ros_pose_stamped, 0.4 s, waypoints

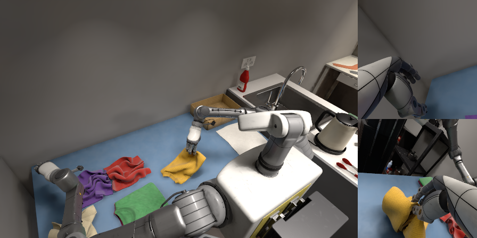R 502 -89 131, -10 13 -99, -61 77 16, 0, tips 19 51 131, 29 63 136, 6 61 135, -11 55 131. L 716 630 144, 41 23 -88, -78 -41 -47, 59, tips 12 -13 134, 25 -89 136, 7 -88 135, -11 -90 131. Base. Camera -120 446 1081, 63 -42 -66, -52 -85 5
right_pose: {position: {x: 0.5023, y: -0.0890, z: 0.1306}, orientation: {x: 0.327, y: -0.942, z: -0.076, w: 0.025}}
right_gripper: {position: 0.0000}
right_thumb: {thumb_x: 0.0188, thumb_y: 0.0506, thumb_z: 0.1310}
right_index: {index_x: 0.0294, index_y: 0.0625, index_z: 0.1363}
right_middle: {middle_x: 0.0057, middle_y: 0.0606, middle_z: 0.1354}
right_ring: {ring_x: -0.0110, ring_y: 0.0545, ring_z: 0.1313}
left_pose: {position: {x: 0.7163, y: 0.6303, z: 0.1439}, orientation: {x: -0.832, y: 0.500, z: -0.120, w: 0.209}}
left_gripper: {position: 0.0595}
left_thumb: {thumb_x: 0.0124, thumb_y: -0.0129, thumb_z: 0.1338}
left_index: {index_x: 0.0249, index_y: -0.0889, index_z: 0.1356}
left_middle: {middle_x: 0.0070, middle_y: -0.0883, middle_z: 0.1354}
left_ring: {ring_x: -0.0115, ring_y: -0.0895, ring_z: 0.1313}
base: {forward: 0.0000, left: 0.0000, turn_left: 0.000}

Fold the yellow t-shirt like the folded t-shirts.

right_pose: {position: {x: 0.5038, y: -0.1251, z: 0.1006}, orientation: {x: 0.320, y: -0.942, z: -0.096, w: 0.033}}
right_thumb: {thumb_x: 0.0208, thumb_y: 0.0735, thumb_z: 0.1190}
right_index: {index_x: 0.0215, index_y: 0.0405, index_z: 0.1267}
right_middle: {middle_x: 0.0056, middle_y: 0.0512, middle_z: 0.1306}
right_ring: {ring_x: -0.0110, ring_y: 0.0554, ring_z: 0.1313}
left_pose: {position: {x: 0.7167, y: 0.6296, z: 0.1429}, orientation: {x: -0.830, y: 0.505, z: -0.123, w: 0.205}}
left_gripper: {position: 0.0597}
left_thumb: {thumb_x: 0.0128, thumb_y: -0.0131, thumb_z: 0.1338}
left_index: {index_x: 0.0249, index_y: -0.0890, index_z: 0.1356}
left_middle: {middle_x: 0.0069, middle_y: -0.0885, middle_z: 0.1355}
left_ring: {ring_x: -0.0114, ring_y: -0.0897, ring_z: 0.1313}
base: {forward: 0.0001, left: 0.0004, turn_left: 0.000}
